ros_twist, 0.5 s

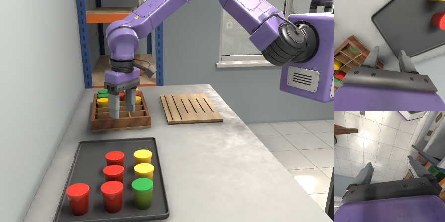R 383 -398 301, 0 0 -100, 0 100 0, 94. L 271 667 111, 6 3 -100, -39 92 0, 56. Base. Camera -525 1014 425, 79 -50 -35, -53 -85 -1

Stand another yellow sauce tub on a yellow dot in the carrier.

right_twist: {linear: {x: 0.000, y: 0.000, z: 0.000}, angular: {x: 0.00, y: 0.00, z: 0.00}}
right_gripper: {position: 0.094}
left_twist: {linear: {x: -0.230, y: 0.037, z: -0.003}, angular: {x: -0.04, y: 0.06, z: 0.00}}
left_gripper: {position: 0.056}
cmd_vel: {linear: {x: 0.000, y: 0.000}, angular: {z: 0.000}}
